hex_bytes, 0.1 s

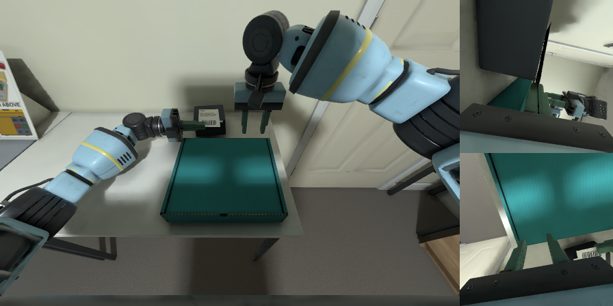R 66 278 337, 0 100 0, -100 0 0, 40. L -99 341 428, 99 7 12, 7 -100 -1, 0. Base. Head 0 49. Camera 422, 0 75 66, 100 0 0

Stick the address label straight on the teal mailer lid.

800800800800800800A1C7F47FD800800800800FF1800800800800800
